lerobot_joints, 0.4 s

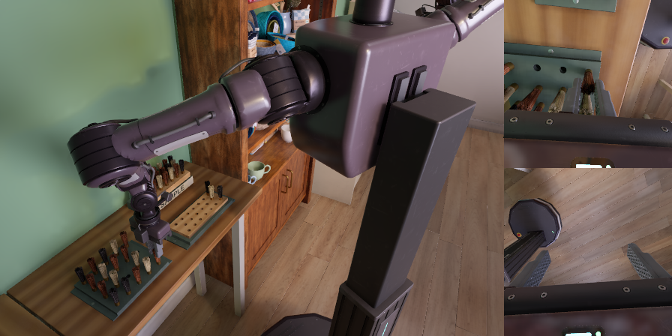R joints 38 141 -50 108 -77 36 76, 192 -589 491, 0 0 -100, 0 -100 0, 110. L joints 51 70 -94 91 -49 -13 39, 361 399 72, 0 0 -100, -92 -39 0, 18. Torso joints 937. Base. Camera -357 597 839, 65 -51 -56, -61 -79 1
{"right_j1.pos": 37.9, "right_j2.pos": 140.6, "right_j3.pos": -49.9, "right_j4.pos": 108.3, "right_j5.pos": -77.2, "right_j6.pos": 35.7, "right_j7.pos": 75.9, "right_grip.pos": 100, "left_j1.pos": 51.0, "left_j2.pos": 69.9, "left_j3.pos": -93.6, "left_j4.pos": 91.1, "left_j5.pos": -49.3, "left_j6.pos": -13.2, "left_j7.pos": 39.5, "left_grip.pos": 16, "t1.pos": 936.6, "forward.pos": 0.0, "left.pos": 0.0, "turn_left.pos": 0.0}

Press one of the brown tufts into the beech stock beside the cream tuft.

{"right_j1.pos": 37.8, "right_j2.pos": 140.5, "right_j3.pos": -49.9, "right_j4.pos": 108.2, "right_j5.pos": -77.2, "right_j6.pos": 35.7, "right_j7.pos": 75.9, "right_grip.pos": 100, "left_j1.pos": 54.0, "left_j2.pos": 70.8, "left_j3.pos": -91.0, "left_j4.pos": 96.0, "left_j5.pos": -55.7, "left_j6.pos": -14.6, "left_j7.pos": 43.5, "left_grip.pos": 0, "t1.pos": 936.6, "forward.pos": 0.1, "left.pos": 0.0, "turn_left.pos": 0.0}
